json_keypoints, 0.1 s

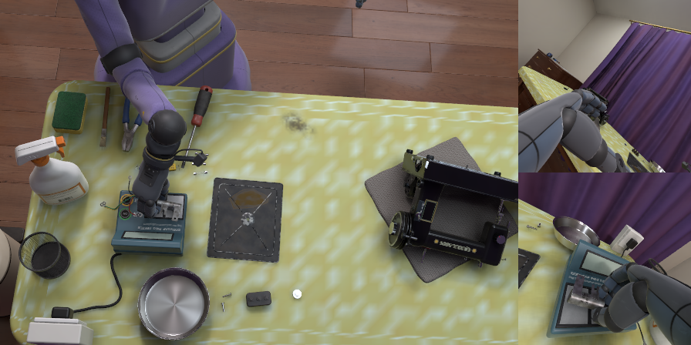R 519 -429 56, 8 0 -100, 26 -96 2, 13, tips 17 25 106, 26 54 106, 7 54 106. L 439 206 163, 26 -96 -4, -94 -25 -22, 83, tips 17 11 104, 26 -92 107, 7 -92 107. Camera 884 -592 1302, -20 28 -94, 68 73 7
{"right": {"points": [509.3, -428.2, 175.3, 514.1, -412.6, 55.3, 522.9, -444.9, 56.1], "thumb": [17.4, 25.1, 105.9], "index": [26.3, 54.1, 106.2], "middle": [7.2, 54.1, 106.2]}, "left": {"points": [407.4, 321.3, 167.9, 390.4, 193.0, 151.2, 487.1, 218.2, 174.2], "thumb": [16.8, 10.8, 104.2], "index": [26.3, -91.8, 106.6], "middle": [7.2, -91.8, 106.6]}}

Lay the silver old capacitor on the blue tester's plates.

{"right": {"points": [509.3, -428.6, 175.3, 515.7, -419.1, 55.4, 521.1, -439.0, 55.8], "thumb": [18.4, 32.1, 103.9], "index": [26.3, 49.3, 104.5], "middle": [7.2, 51.7, 105.3]}, "left": {"points": [407.5, 321.4, 167.9, 390.5, 193.1, 151.0, 487.2, 218.2, 174.2]}}
